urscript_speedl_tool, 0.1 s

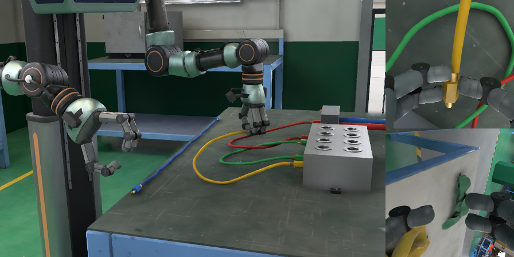R -129 260 810, 71 57 -41, 59 -80 -9, 29, tips 0 -23 129, 12 22 131, -12 23 131. L 163 344 1281, 0 100 0, -39 0 92, 7, tips 0 15 130, 12 -5 132, -12 -13 131. Base. Camera 1256, -1 24 97, 100 2 0

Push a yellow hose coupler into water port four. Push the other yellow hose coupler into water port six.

speedl(in_tool([-0.003, -0.003, -0.003, 0.00, 0.00, 0.00]), a=5) # right
rq_move(196) # right
set_thumb([0.000, 0.000, 0.000]) # right
set_index([0.000, 0.000, 0.000]) # right
set_middle([0.000, 0.000, 0.000]) # right
speedl(in_tool([-0.067, -0.065, 0.006, 0.08, -0.15, 0.81]), a=5) # left
rq_move(255) # left
set_thumb([0.000, 0.000, 0.000]) # left
set_index([0.000, 0.000, 0.000]) # left
set_middle([0.000, 0.000, 0.000]) # left
set_base([0.000, 0.000, 0.00])
